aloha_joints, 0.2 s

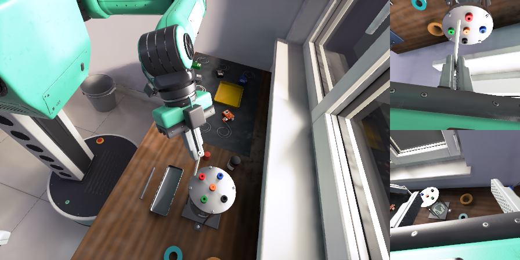R joints -2 55 66 139 -97 90 21, 386 -481 430, 93 13 -34, 9 -99 -13, 110. L joints 100 0 -85 91 -104 73 -131, 560 -216 297, 38 -37 -85, 70 71 1, 5. Torso joints 574. Camera 546 -421 647, 1 60 -80, 99 13 11
[1.741, 0.005, -1.492, 1.582, -1.822, 1.269, -2.287, 0.04, -0.030, 0.963, 1.149, 2.424, -1.686, 1.565, 0.368, 1.00, 0.574]

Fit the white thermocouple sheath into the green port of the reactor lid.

[1.740, -0.029, -1.494, 1.527, -1.820, 1.262, -2.308, 0.00, -0.031, 0.962, 1.149, 2.424, -1.686, 1.564, 0.367, 1.00, 0.574]
